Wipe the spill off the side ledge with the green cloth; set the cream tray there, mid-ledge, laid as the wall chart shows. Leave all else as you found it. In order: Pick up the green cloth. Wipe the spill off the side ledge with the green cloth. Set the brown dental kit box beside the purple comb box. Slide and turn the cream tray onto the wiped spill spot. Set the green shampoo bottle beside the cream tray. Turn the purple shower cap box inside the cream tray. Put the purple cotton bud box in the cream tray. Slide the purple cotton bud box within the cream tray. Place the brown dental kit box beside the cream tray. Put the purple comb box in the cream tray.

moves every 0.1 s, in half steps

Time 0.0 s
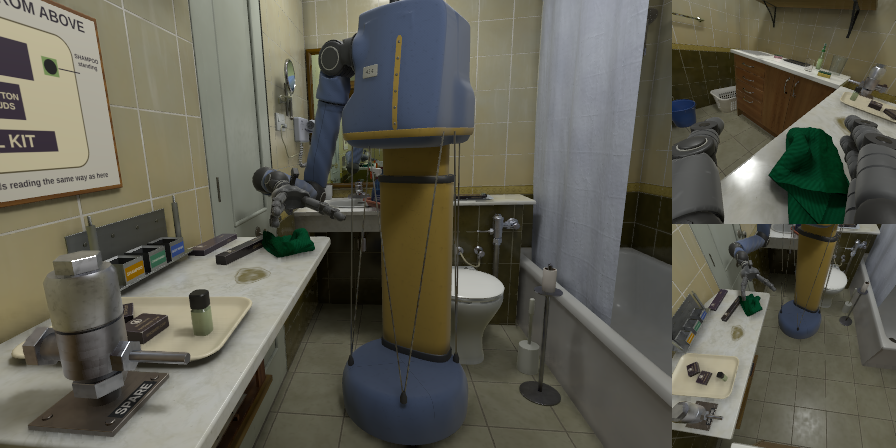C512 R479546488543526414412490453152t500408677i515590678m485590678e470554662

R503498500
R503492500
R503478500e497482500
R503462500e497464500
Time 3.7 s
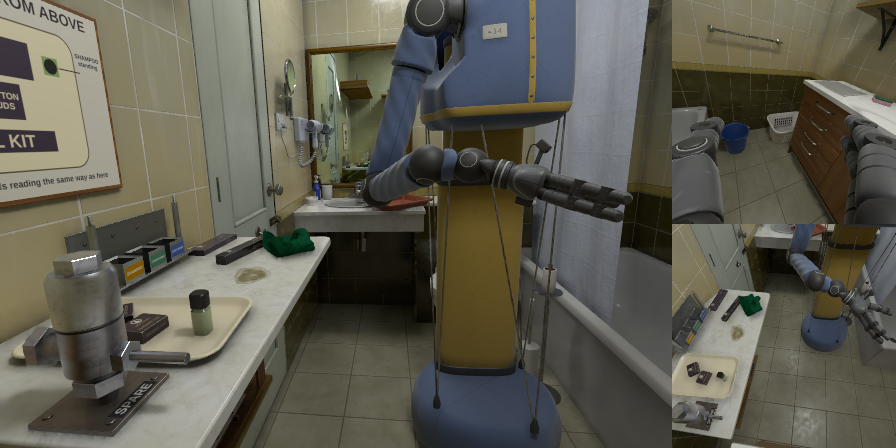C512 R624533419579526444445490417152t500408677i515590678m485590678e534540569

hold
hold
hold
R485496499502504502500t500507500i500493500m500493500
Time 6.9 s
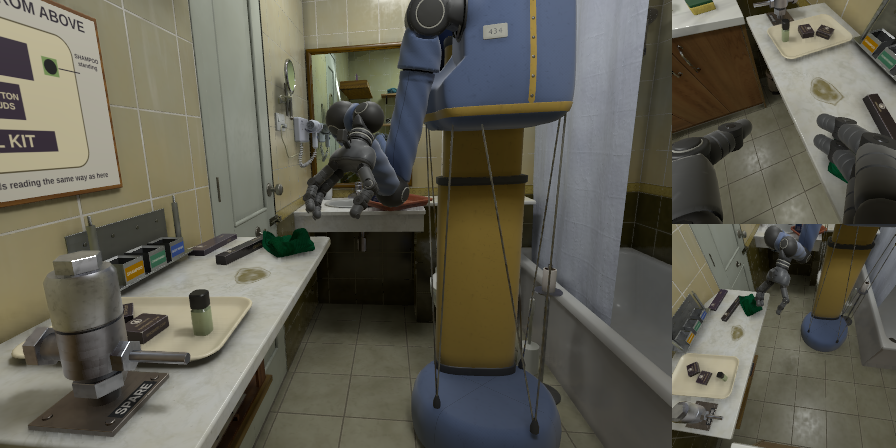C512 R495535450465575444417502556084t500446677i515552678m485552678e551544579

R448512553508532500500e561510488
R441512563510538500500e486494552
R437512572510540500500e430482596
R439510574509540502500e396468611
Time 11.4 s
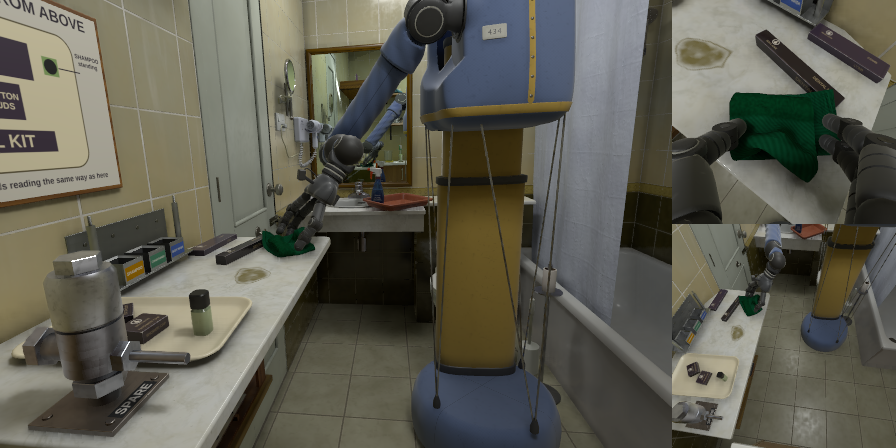C512 R469558481443580480460494591100t500438677i515560678m485560678e497509623

Re514508501
Re510506500
Re509508502
Re509508502
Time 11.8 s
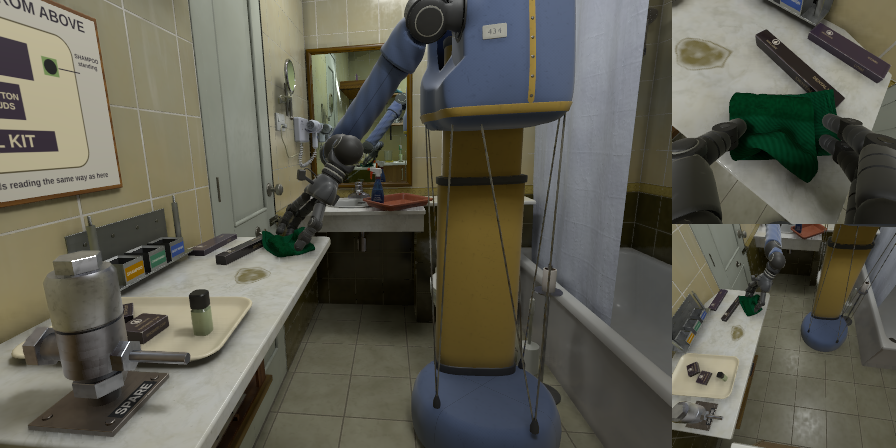C512 R469558481443580480460494591100t500438677i515560678m485560678e498510623

Re510506500
Re507504500
Re507504500
Re510508500
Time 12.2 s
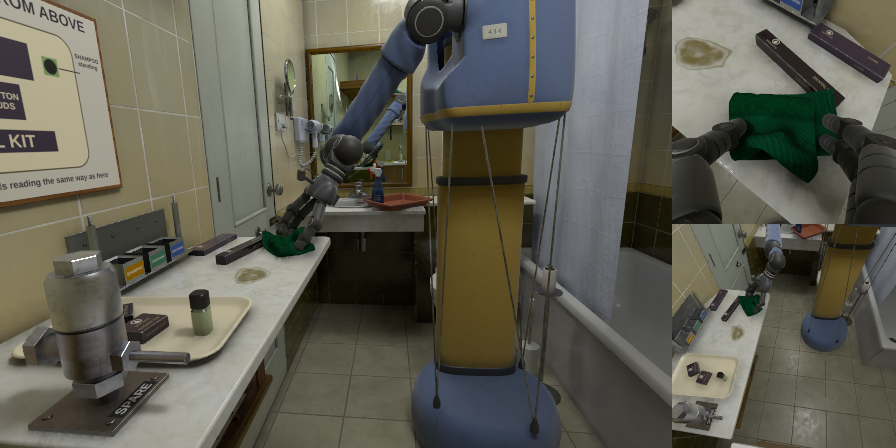C512 R469558481443580480460494591100t500438677i515560678m485560678e498510623

Re509506502
Rt500499499e509506502
Re509506502
Re507506500
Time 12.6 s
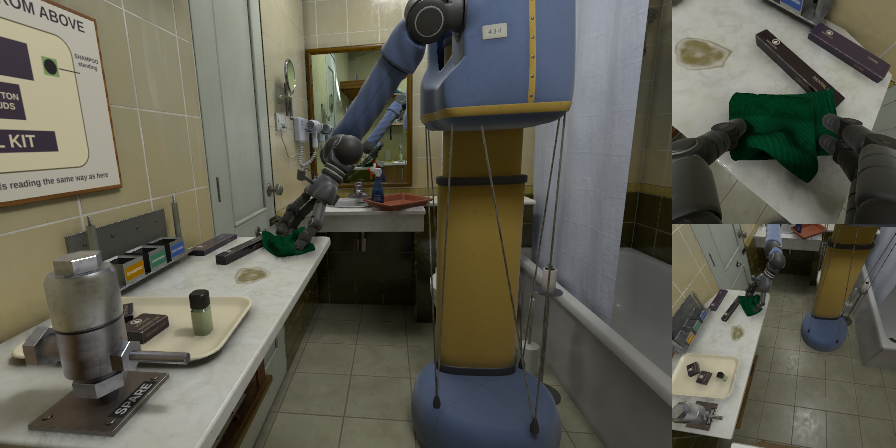C512 R469558481443580480460494591100t500438676i515560678m485560678e498510623

Re509506502
Re509506502
Rt500500501
hold
Rt500503501i500497500m500498500
Rt500505500i500495500m500495500
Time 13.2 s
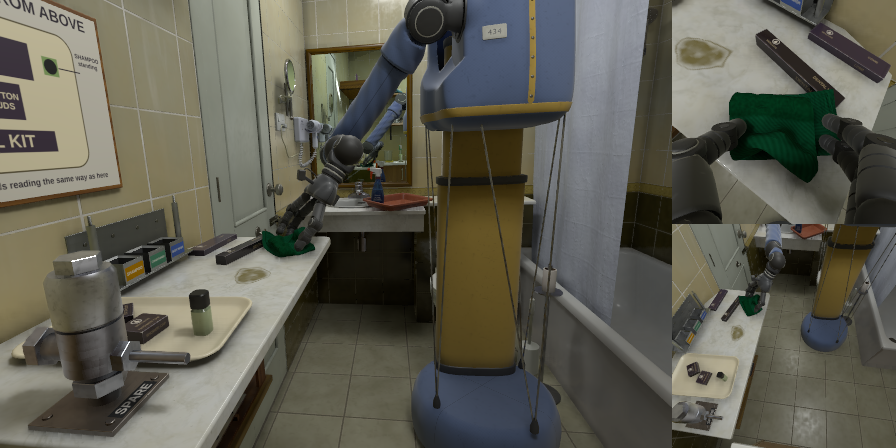C512 R469558481443580480460494591098t500439677i515559678m485560678e498510623

R500502500
Ri500495500m500495500
Rt500503500i500495500m500494500
Ri500495500
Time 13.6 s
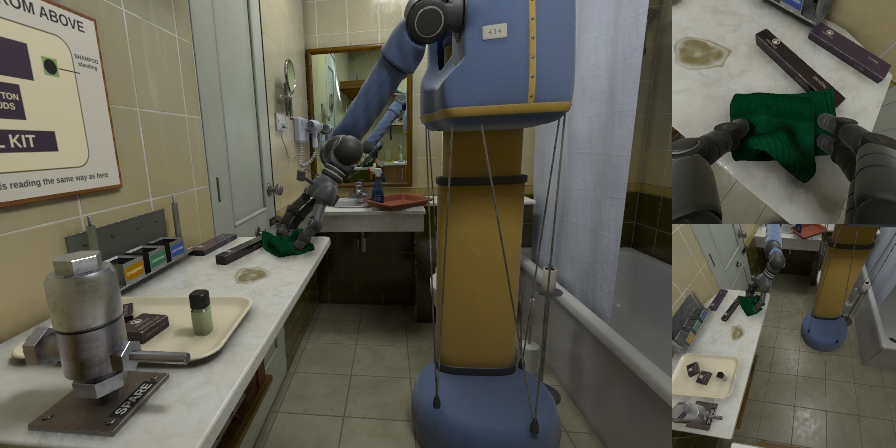C512 R469558481443580480459494591090t500442676i515553678m485556678e497510623

Rt500498500i500495500m500494500
Ri500495500m500494500
Ri500495500
Ri500495500m500494500
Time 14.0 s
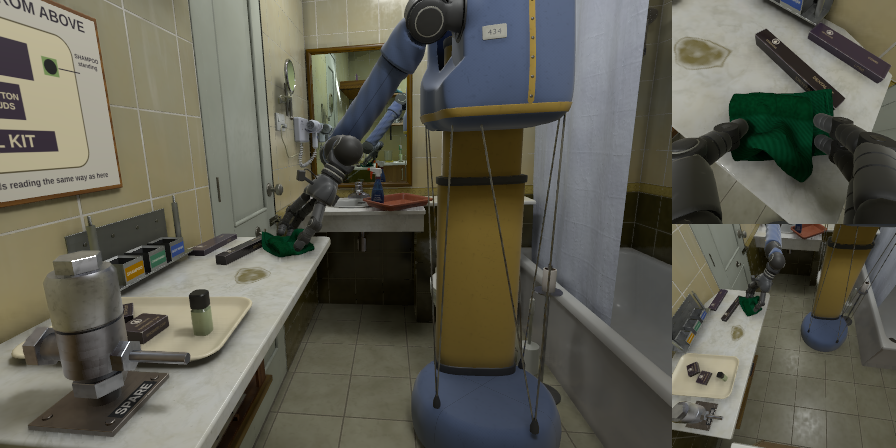C512 R469558481443580480459494591087t500441676i515547678m485553677e497510623

Ri500495500m500494501
Ri500495500
Ri500495500m500495500
Ri500495500m500495500
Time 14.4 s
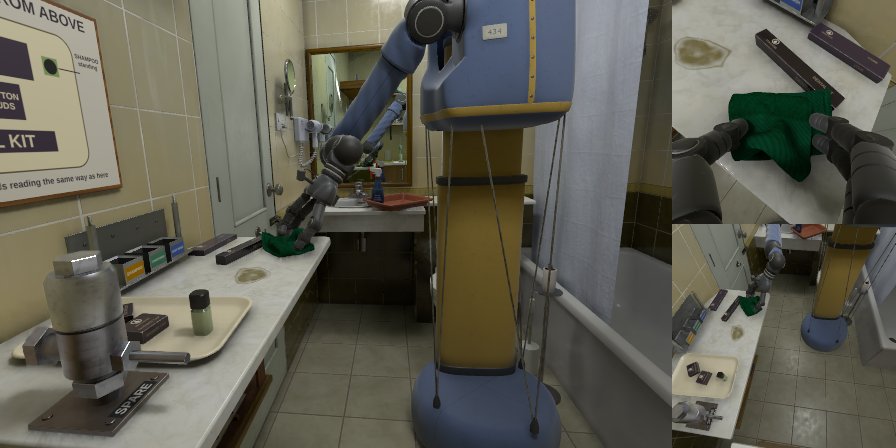C512 R469558481443580480460493591083t500440676i515542678m485550678e497510623

Ri500495500m500495500
Ri500495500m500495500
Ri500495500
Ri500495500m500495500
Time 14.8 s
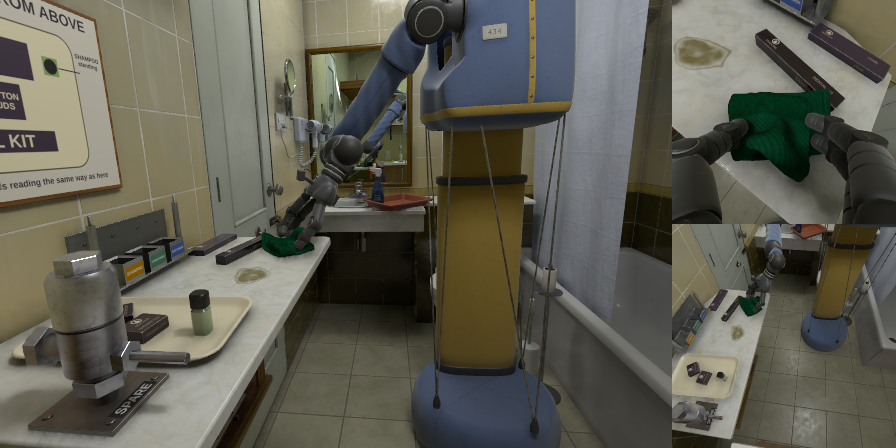C512 R469558481443580480459493591080t500440676i515536678m485548678e497510623

Ri500495500
Ri500495500m500495500
Ri500495500
Ri500495500m500500501
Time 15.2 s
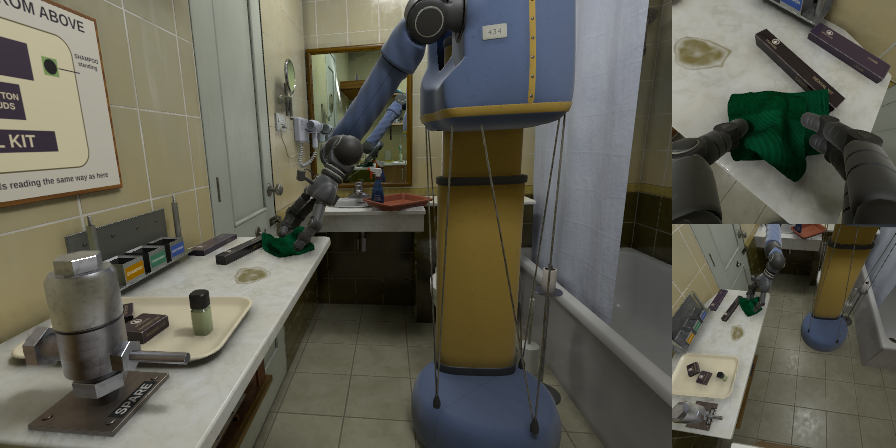C512 R469558481443580480459493591076t500440676i515531678m485546678e497510623

Ri500495500m500501500
Ri500495500
Ri500495500
Ri500495500
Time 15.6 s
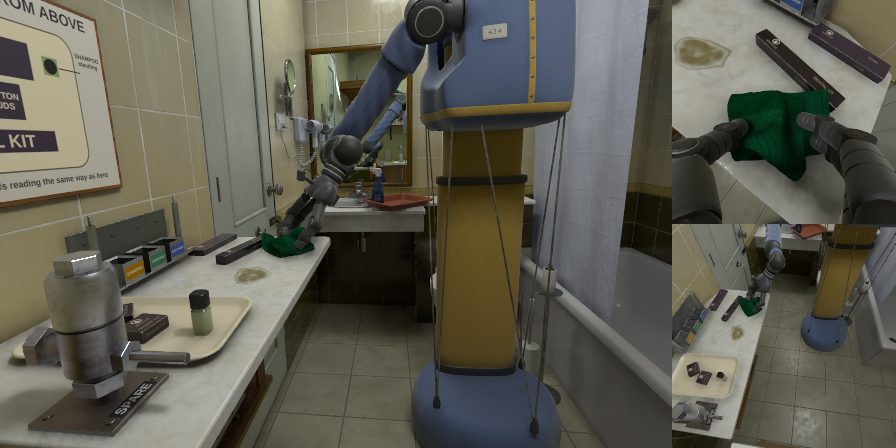C512 R469558481443580480459493591073t500440676i515525678m485547677e497510623

Ri500495500
Ri500495500
Ri500495500
Ri500495500
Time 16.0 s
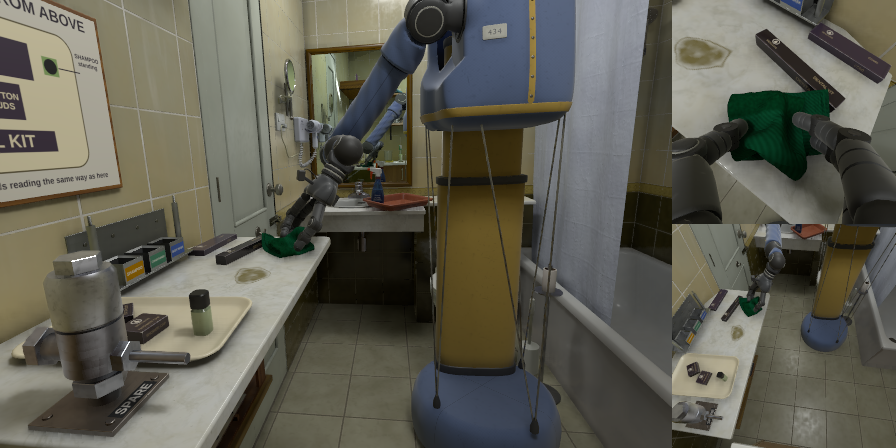C512 R469558481443580480459494591071t500440676i515519678m485547677e497510623

Ri500495500
Ri500495500
Ri500495500
Ri500495500
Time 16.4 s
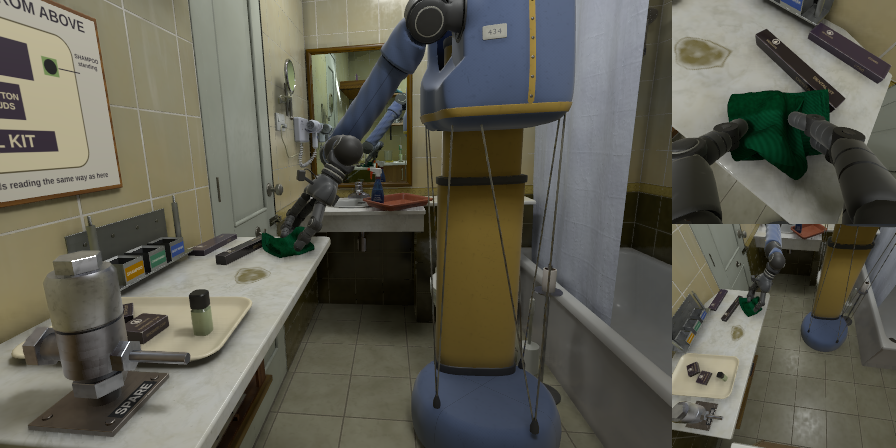C512 R469558481443580480459494591068t500440676i515514678m485547677e497510623

Ri500495500
Ri500494500
Ri500494500
Ri500494500
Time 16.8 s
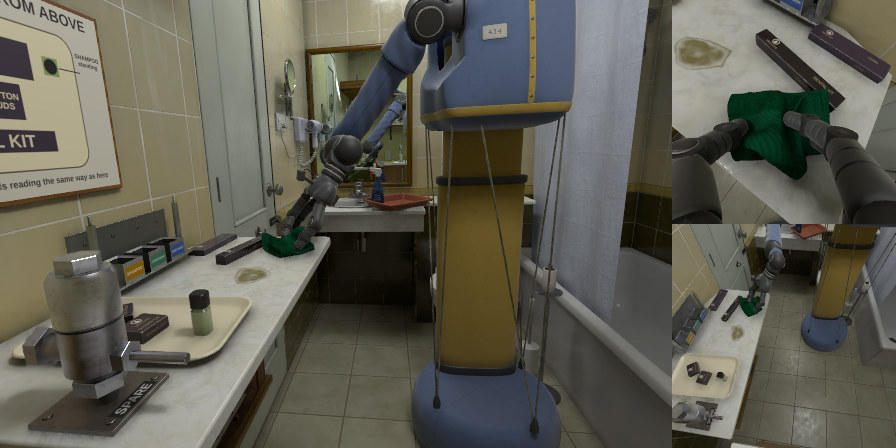C512 R469558481443580480459494591065t500440676i515508678m485547677e497510623

Ri500494500
Rt500510500i500494497m500493500
Rt500521499i500489494m500486499
Rt500529496i500484490m500479497
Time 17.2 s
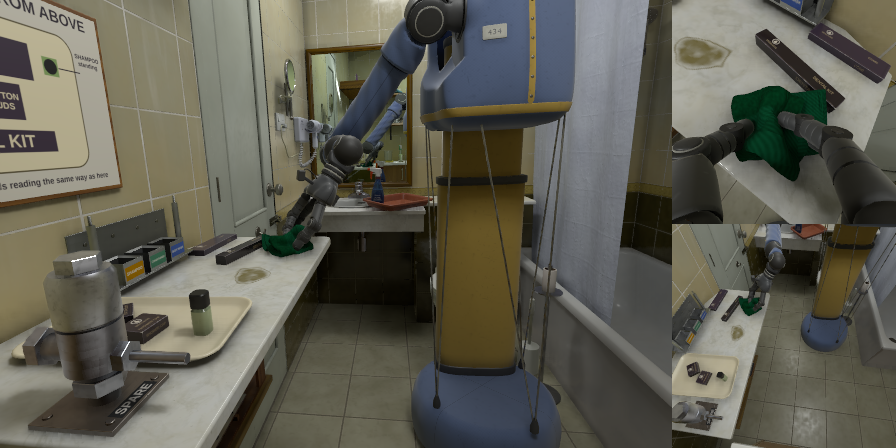C512 R469558481443580480459493591044t500453676i515499675m485541677e497510623

Rt500526496i500484493m500478497
Rt500520496m500480497
Rt500517496i500492497m500484497
Rt500517496m500487498
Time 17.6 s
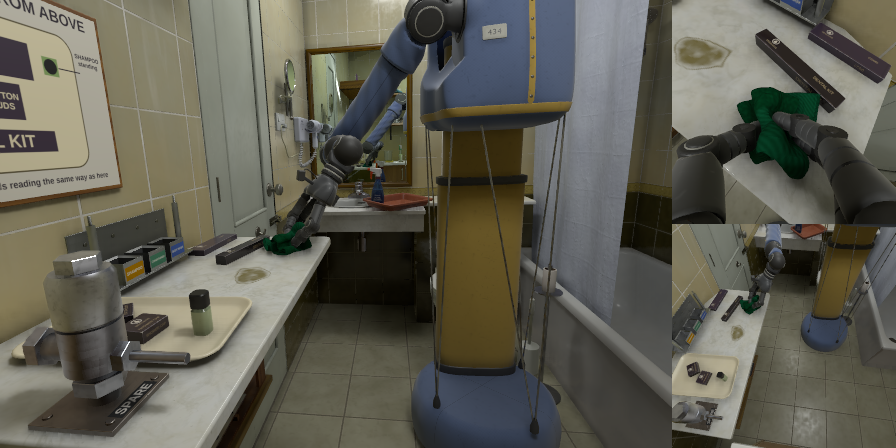C512 R469558481443580480460494591019t500467674i515494674m485522674e497510623

Ri500491495m500490498
Rt500516496m500492499
Rt500516495m500492498
Rt500516495
Rt500516495
Rm500493498
Rt500516495
hold
Rt500516495m500493498
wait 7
R502488501e503500502
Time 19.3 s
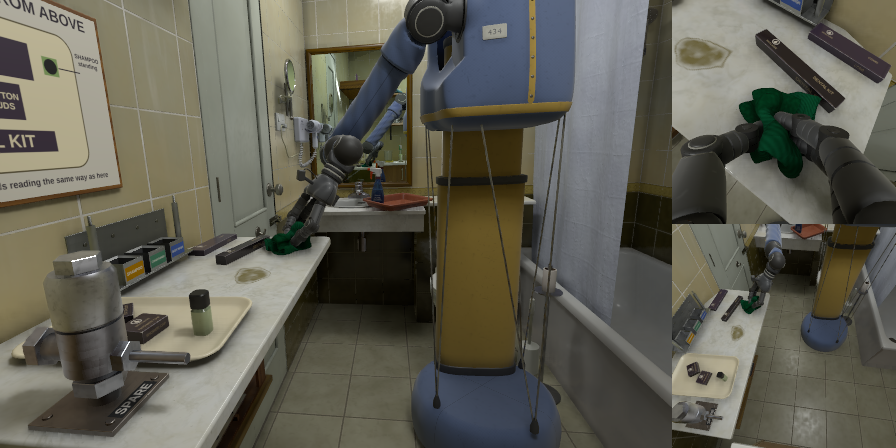C512 R469558481443580480460494591014t500470675i515496675m485517674e497510623

R503470500e513508503
R500452493499498502500t500516495
R499440479499494502500
R488454450499488502500m500495499
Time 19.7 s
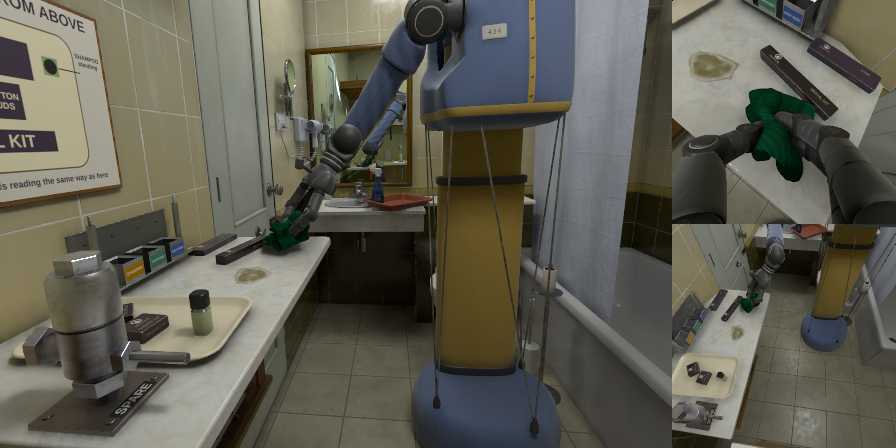C512 R468549478443580479458494590012t500471675i515497675m485514674e503514621

R481480423499484502500
R475494408500482503500t500516494m500495498
R476500403500480503500m500495498
R476502403498480503500
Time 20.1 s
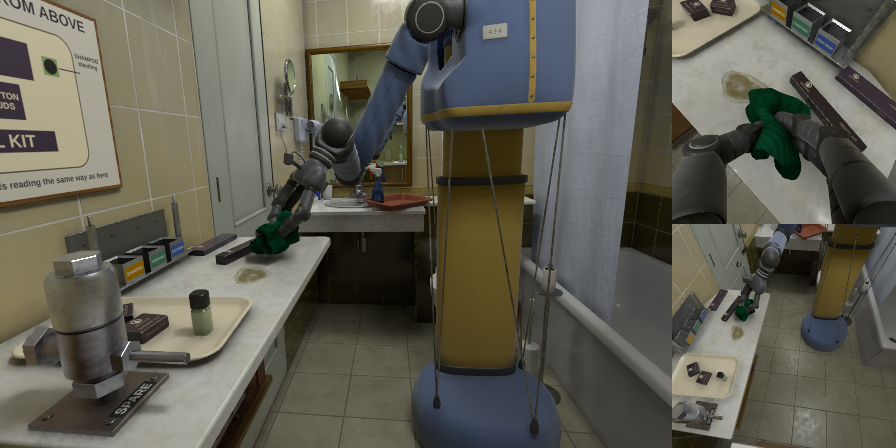C512 R463547459446579472447493584012t500471675i515497675m485513674e512527603

R476500406496480502500
R477500409495480504500
R480506414496480505500
R485524438498486503500e492502461
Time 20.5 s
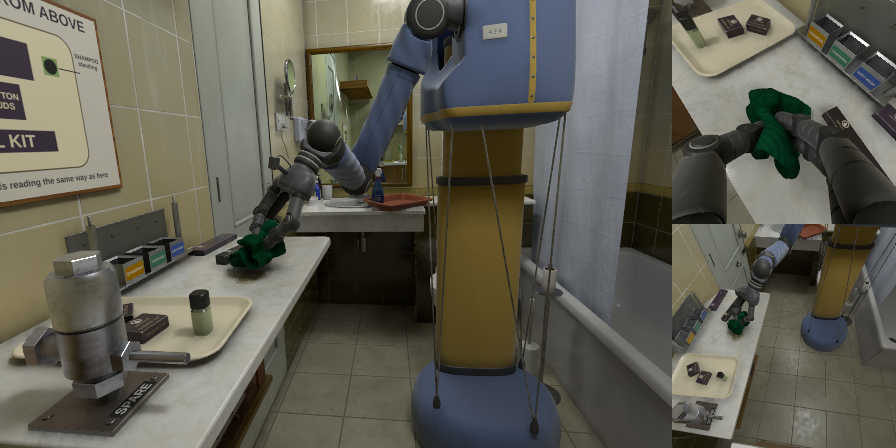C512 R458548439449578463435493576012t500471675i515497675m485513674e516532586

R493540467498492503500e485494491
R497540490e484492511
R503532500497498500500e493496510
R503514502e498498506
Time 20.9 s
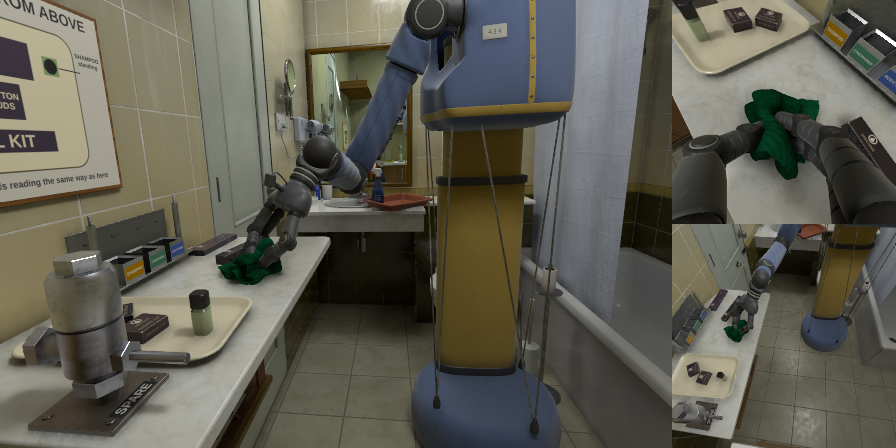C512 R456557434449577461433493574011t500471675i515497675m485513674e511530586

R503504502e508504499
Re512506497
hold
R502500504
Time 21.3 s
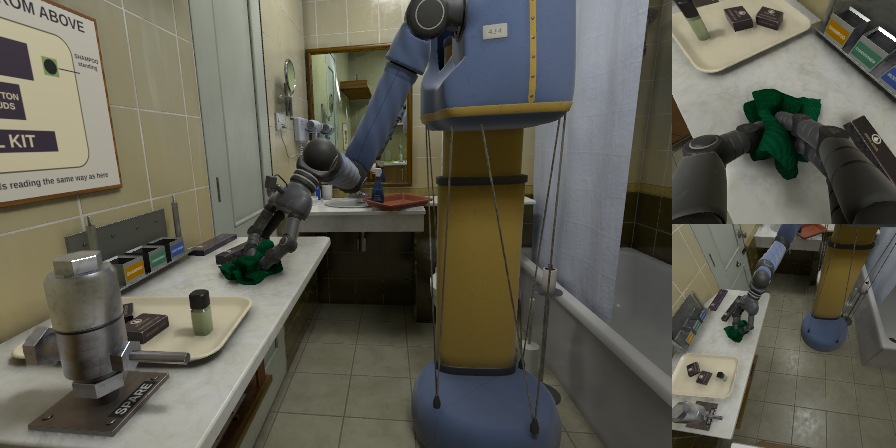C512 R457557434449577460433494574011t500471675i515497675m485513674e511530587

R498500516
R491502525500504500500e505502516
R473502519e499500504
R456500499502504501500e500502480
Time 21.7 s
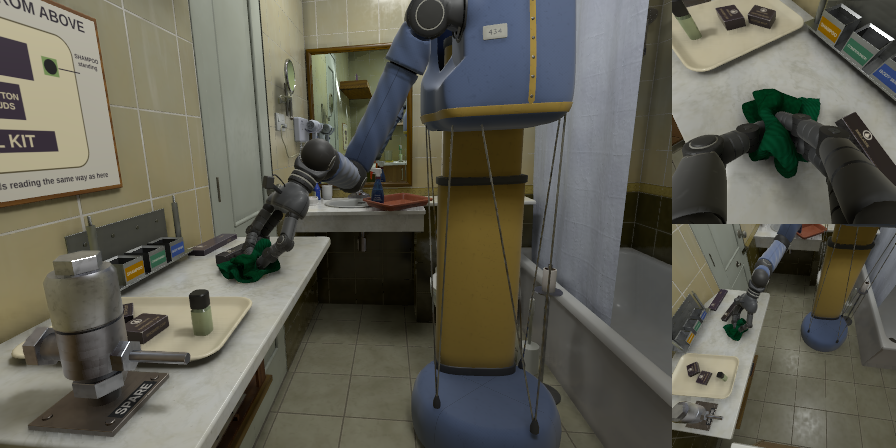C512 R454557437449576461434494575011t500471675i515497675m485513674e511529589

R460500464500502500500e497504452
R477500432499498502500e484500432
R495500418500496503500e475494428
R513498424500496500500e480494437
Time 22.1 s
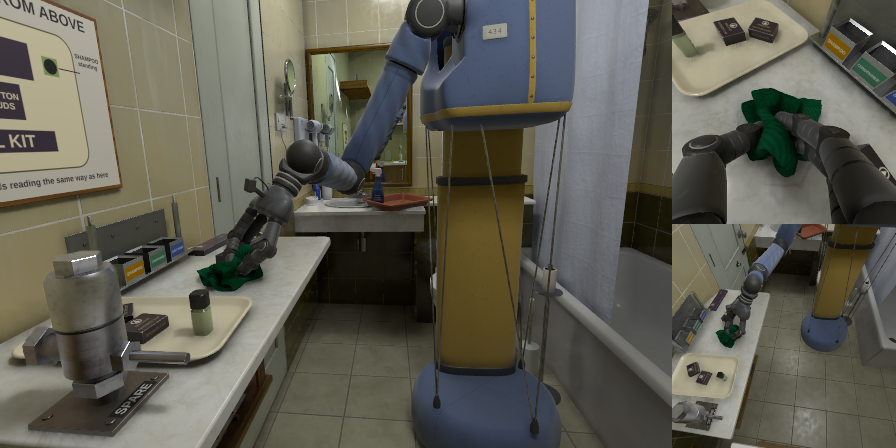C512 R448558425448576461434494575011t500471674i515497675m485513674e508529577

R534498468500496500500e494498478
R549500518e507504523
R545498557e517506556
R525498579500502500500e526506568
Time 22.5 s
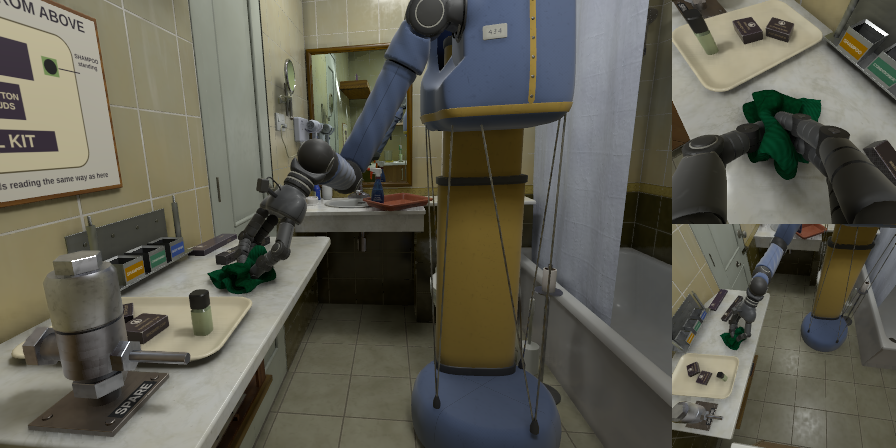C512 R455557425449576460433494574011t500471674i515497675m485513674e507528579

R501500584501504498500e533508566
R482502572501504498500
R465502523
R459502468
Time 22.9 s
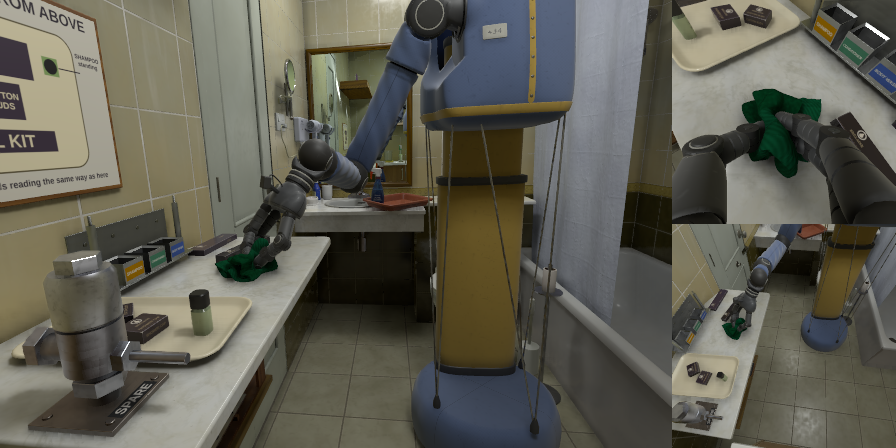C512 R452557438449577461434494575011t500471674i515497675m485513674e513530588

R468500433500500503500
R485500421499498502500e467490432
R512498426499496502500e476494439
R533498444500494500500e488498456
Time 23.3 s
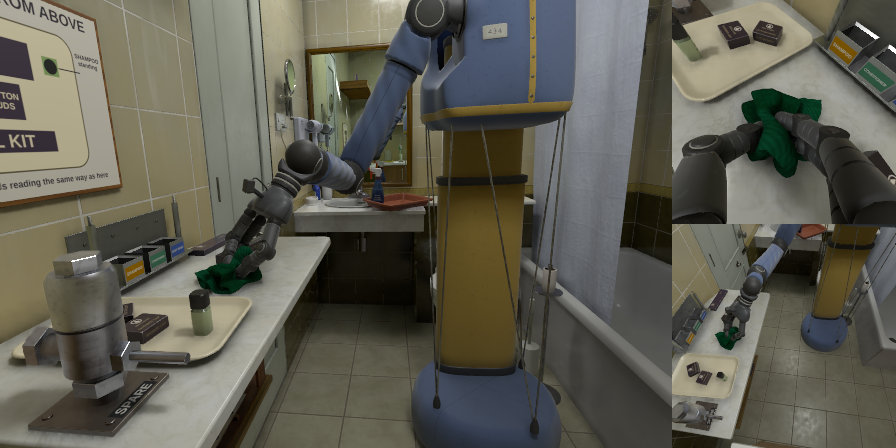C512 R448558423449576460433494574011t500471674i515497675m485513674e507529575

R544498496e502500501
R543498548500500500500e516506548
R532500580500502500500e526508571
R513500585501504498500e529508570
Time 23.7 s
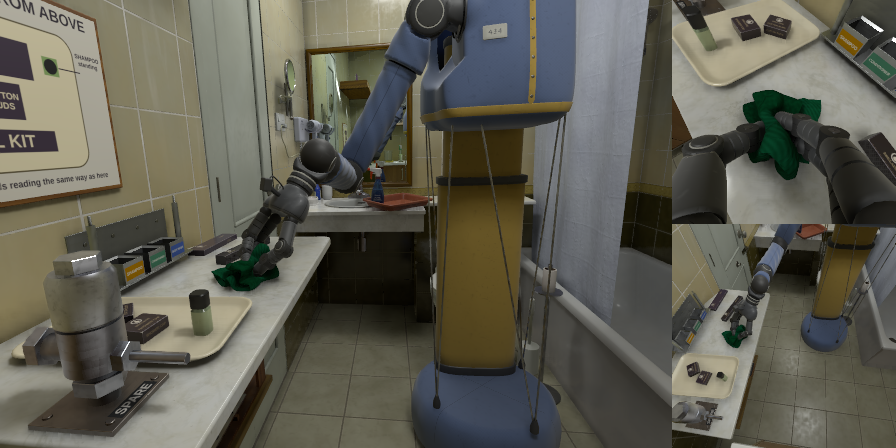C512 R456557429449576460433494574011t500471674i515497675m485513674e508529582

R485500569501504498500
R462500544500504500500
R459500491
R467500444502500501500
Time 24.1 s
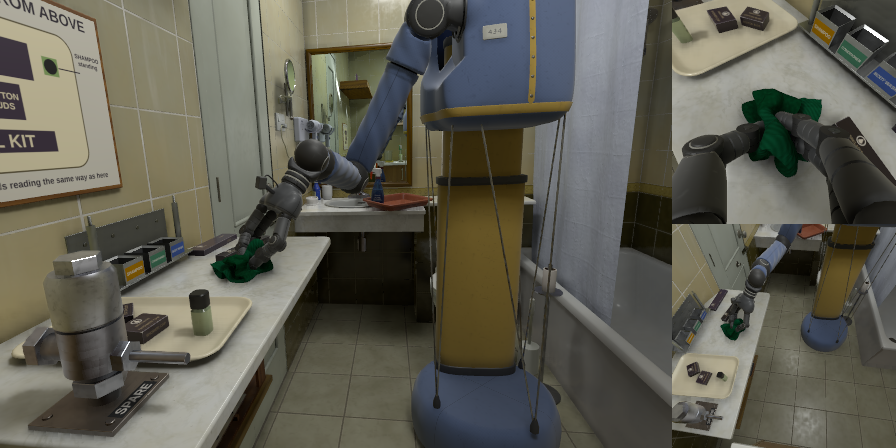C512 R450557436449576461434495575011t500471674i515497675m485513674e512530586

R481500420502498501500e469492426
R499498423499496502500
R517498458499496502500
R530498500
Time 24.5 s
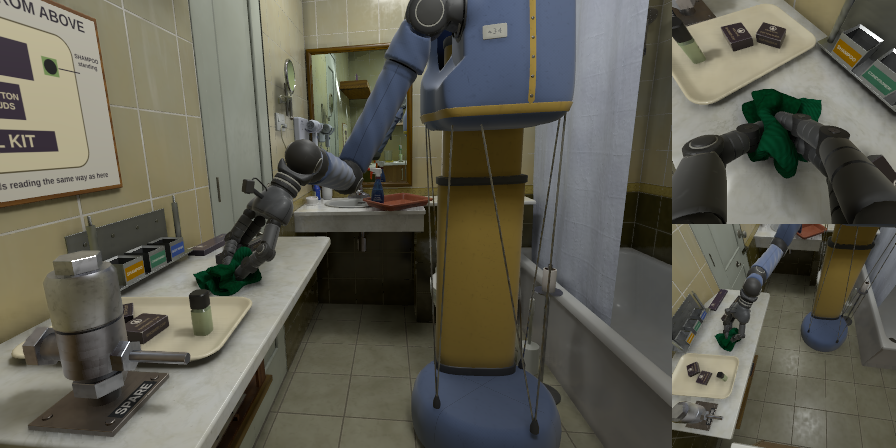C512 R448558422449576460433494574011t500471674i515497675m485513674e506528575

R529498545
R521498574501502498500
R515496589501504498500e539514565
R516488588501506498500e537510566
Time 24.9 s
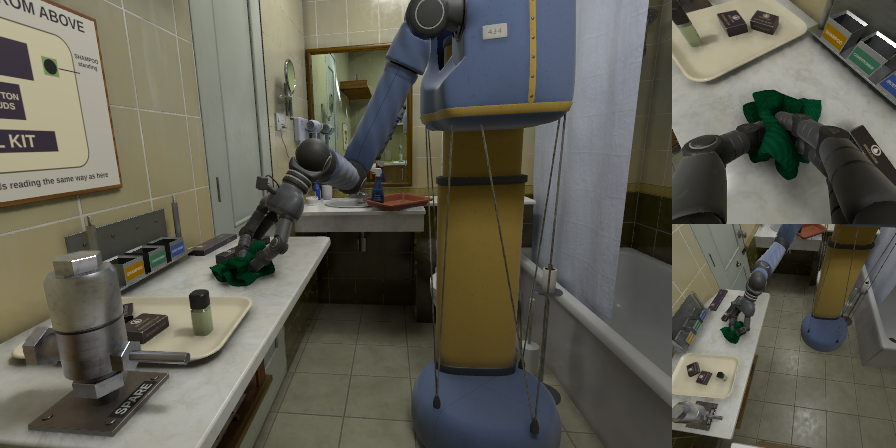C512 R453557435449577461434494575011t500471674i515497675m485513674e511530586

R523470585e550514556
R531454582503502500500e569522545
R540460589504502498500e579524548
R547478597e585518560
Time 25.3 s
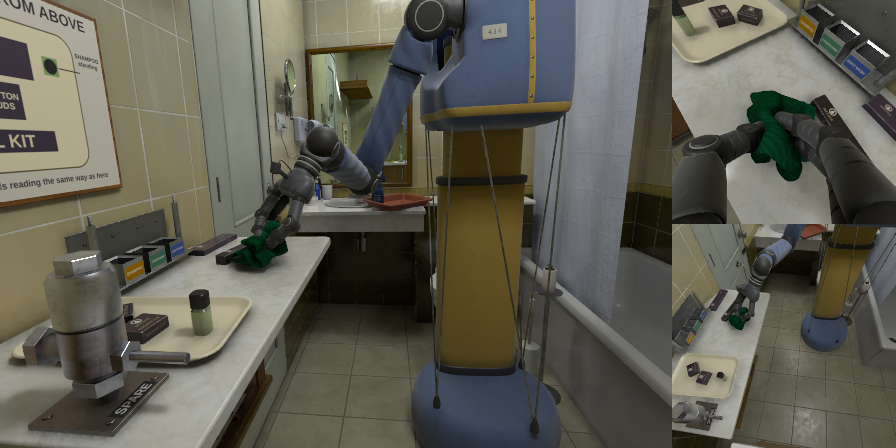C512 R459550452449578463435494576011t500471674i515497675m485513674e524534598

R546492604504500498500e592514568
R546500601
R535514582501502498500
R525530557502502497500
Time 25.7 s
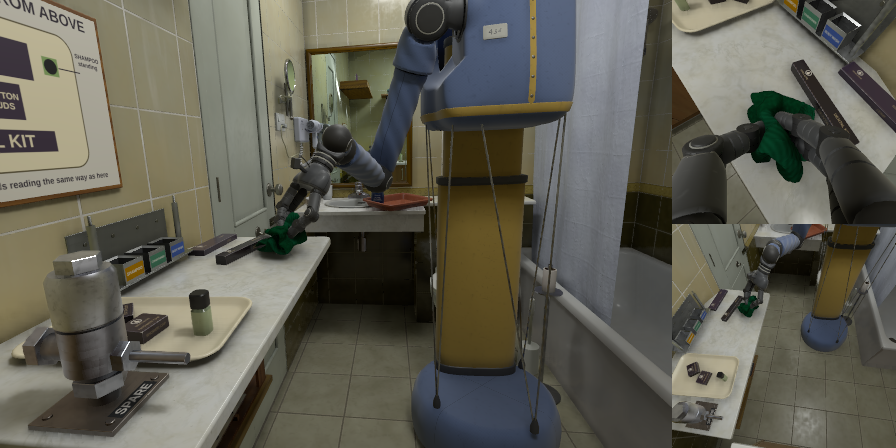C512 R467551472450579464436494576011t500471674i515497675m485513674e539533615

R514534528
R507530508
R502518501
Re494496505
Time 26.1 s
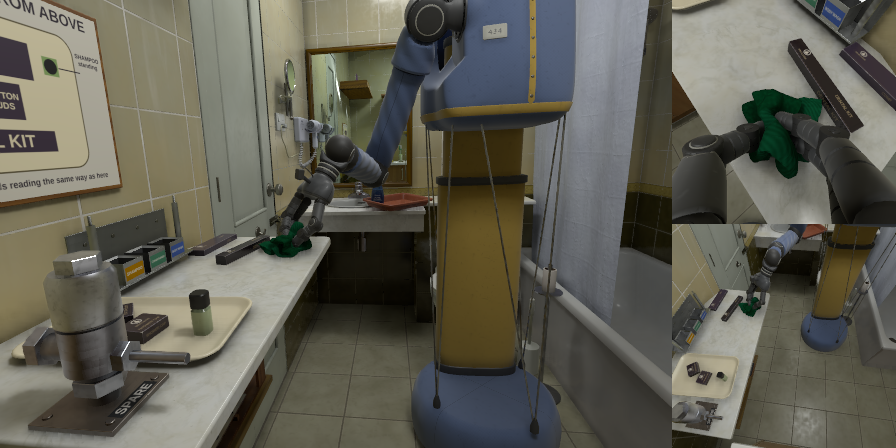C512 R469557476451580465436494576011t500471674i515497675m485513674e535529622

Re500500500
Re512508494
Re523514490
Re520512493
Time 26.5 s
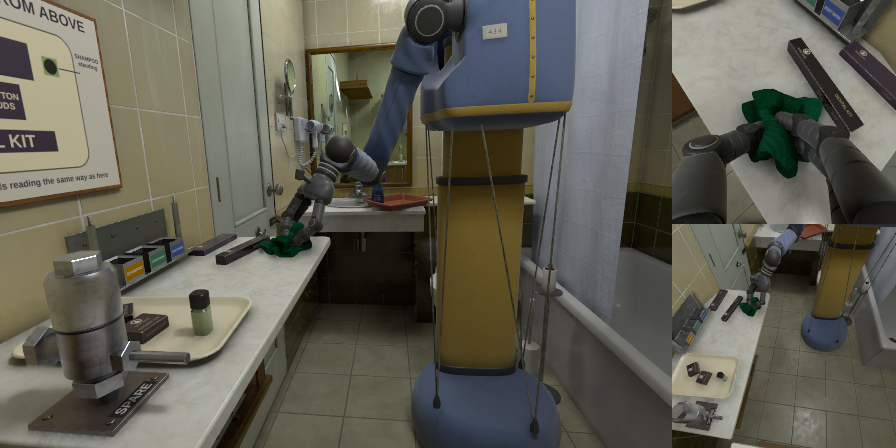C512 R469557476451580465436494577011t500471674i515497675m485513674e533528623

R503500500e518510493
R503498500t500515495e512508494
R503496500t500508498i500502499m500504501e512506494
R502494501t500493501i500529504m500520504e515508494
